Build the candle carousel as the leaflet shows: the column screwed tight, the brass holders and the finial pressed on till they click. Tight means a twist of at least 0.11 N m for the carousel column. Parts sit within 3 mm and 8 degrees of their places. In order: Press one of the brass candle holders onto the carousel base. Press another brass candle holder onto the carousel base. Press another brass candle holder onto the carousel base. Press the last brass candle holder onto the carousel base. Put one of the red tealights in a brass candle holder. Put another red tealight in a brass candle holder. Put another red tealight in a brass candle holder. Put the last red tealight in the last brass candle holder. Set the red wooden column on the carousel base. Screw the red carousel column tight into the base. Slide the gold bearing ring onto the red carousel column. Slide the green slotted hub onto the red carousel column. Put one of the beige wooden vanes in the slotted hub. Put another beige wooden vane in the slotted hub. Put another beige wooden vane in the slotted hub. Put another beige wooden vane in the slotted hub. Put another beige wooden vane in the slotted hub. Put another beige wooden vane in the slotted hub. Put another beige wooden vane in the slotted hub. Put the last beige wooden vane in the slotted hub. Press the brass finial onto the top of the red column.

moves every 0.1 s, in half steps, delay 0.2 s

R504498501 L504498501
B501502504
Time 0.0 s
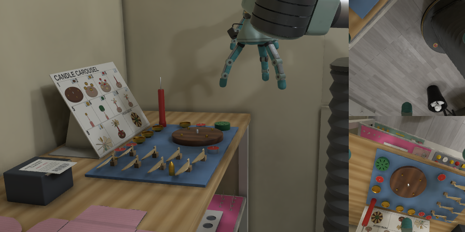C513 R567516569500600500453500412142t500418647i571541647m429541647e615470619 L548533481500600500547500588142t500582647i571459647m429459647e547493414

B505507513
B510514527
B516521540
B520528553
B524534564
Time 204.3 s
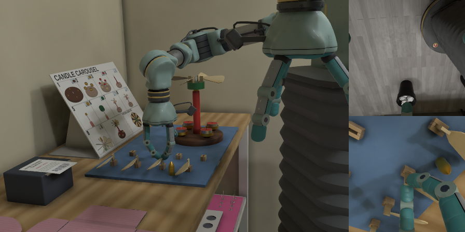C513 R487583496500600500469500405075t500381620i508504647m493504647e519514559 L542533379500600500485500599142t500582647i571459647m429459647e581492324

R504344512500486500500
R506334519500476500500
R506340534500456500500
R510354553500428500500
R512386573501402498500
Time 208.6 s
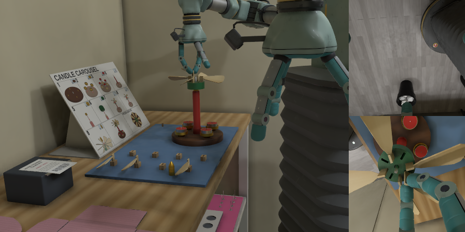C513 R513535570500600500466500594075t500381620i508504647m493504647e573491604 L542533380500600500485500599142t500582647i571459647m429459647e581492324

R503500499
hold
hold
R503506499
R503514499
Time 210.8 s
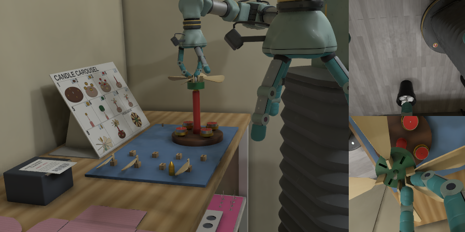C513 R513539570500600500466500594082t500381620i512507647m488507647e574492604 L542533380500600500485500599142t500582647i571459647m429459647e581492324

Ri504499502m497499501
Ri504499501m497499500
R503490503i504499500m496500500
R502470507m496500500
R502448501500514500500i504500500m496501500
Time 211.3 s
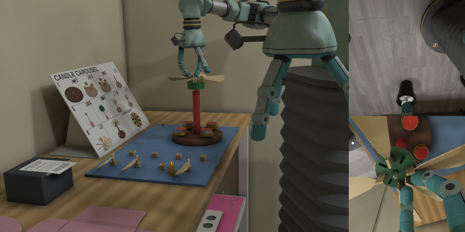C513 R513538570500600500466500594082t500381620i513507648m488506647e573492604 L542533380500600500485500599142t500582647i571459647m429459647e581492324

R506432485500540500500i501500500m499501500
R512442462500570500500i498501499m501501499
R520472439500592500500i497501499m502501500
R526504424500604500500
R527526416500608500500m501500500e469502491
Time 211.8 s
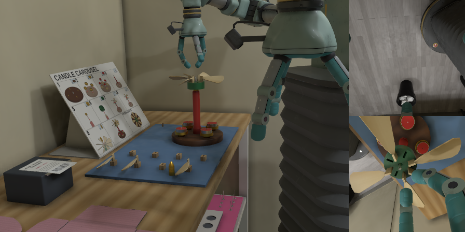C513 R514529567500600500490500599086t500381620i515507647m485507647e572489604 L542533380500600500485500599142t500582647i571459647m429459647e581492324

R526534413500610500500e460510487
R523538415500610500500
R519538415500612500500
R515536414497612501500
R509536412497614501500
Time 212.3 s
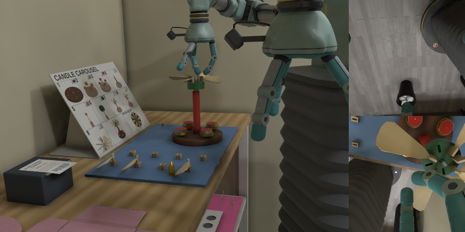C513 R518535550500600501562499579084t500381620i514507647m487508647e566489602 L542533380500600500485500599142t500582647i571459647m429459647e581492324

R505538410497616501500
R501540411500618500500
R495542409500622500500
R490542407500624500500
R485542407497626501500
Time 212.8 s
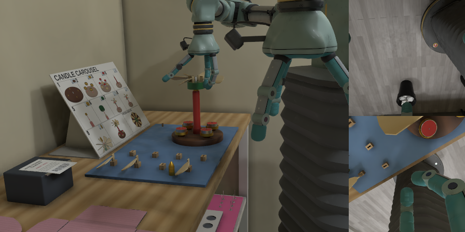C513 R520543532500600501600500509084t500381620i514507647m487508647e553489596 L542533380500600500485500599142t500582647i571459647m429459647e581492324

R481542408497628501500
R474542407499628502500e416538426
R470544408500628500500
R464544408500628500500
R459548408499628502500
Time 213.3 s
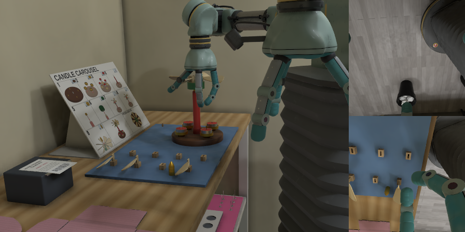C513 R515552513500600500569500427084t500381620i514507647m487508647e535496582 L542533380500600500485500599142t500582647i571459647m429459647e581492324

R458562412499624502500
R461588422499612502500
R470612438499590502500
R480618461499558502500
R492606480499532502500
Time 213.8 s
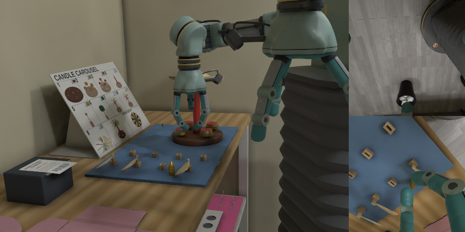C513 R507566494500600501489501401084t500381620i514508647m487508647e521509565 L542533379500600500485500599142t500582647i571459647m429459647e581492324

R498578493
R503550499
R501524503
hold
hold
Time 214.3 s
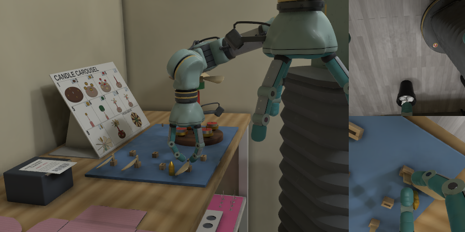C513 R505584490500600500469500405084t500381620i514508647m487508647e521524558 L542533379500600500485500599142t500582647i571459647m429459647e581492324

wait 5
R501498503
hold
hold
Ri497498500m503498500
hold
Ri497498500m503498500
Ri497499500m503498500
